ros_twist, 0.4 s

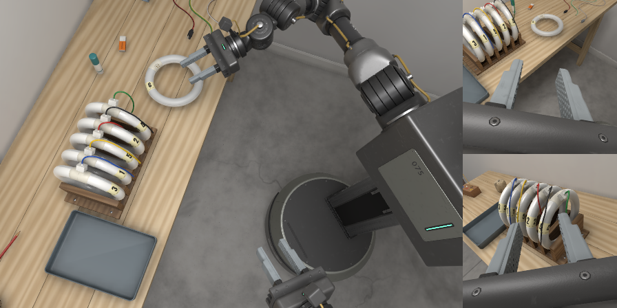R 476 -548 323, 96 -1 -27, -1 -100 0, 43. L 524 -59 433, -2 -90 -44, -97 11 -20, 40. Camera 671 -91 1141, -22 -24 -95, -89 46 9

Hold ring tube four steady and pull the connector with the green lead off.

right_twist: {linear: {x: 0.212, y: -0.037, z: -0.054}, angular: {x: 0.30, y: 0.60, z: -0.94}}
right_gripper: {position: 0.014}
left_twist: {linear: {x: 0.133, y: -0.113, z: -0.102}, angular: {x: 0.33, y: -0.04, z: -0.08}}
left_gripper: {position: 0.032}
